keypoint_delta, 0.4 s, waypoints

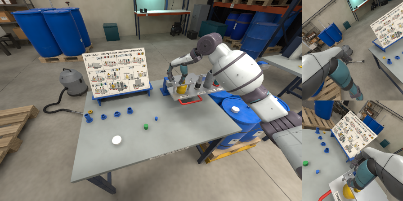R 152 386 583, 0 100 -1, -76 1 65, 39, tips 22 28 154, 33 88 155, 9 87 155. L -649 214 267, 0 100 1, 25 1 -97, 119, tips 21 14 152, 30 -130 154, 6 -130 154. Base. Head -14 44. Camera 647, 0 69 72, 100 0 0

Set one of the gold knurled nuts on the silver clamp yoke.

R501500499468500487527500514t500499500i500500500m500500500 L500500499t500500500 B500500500
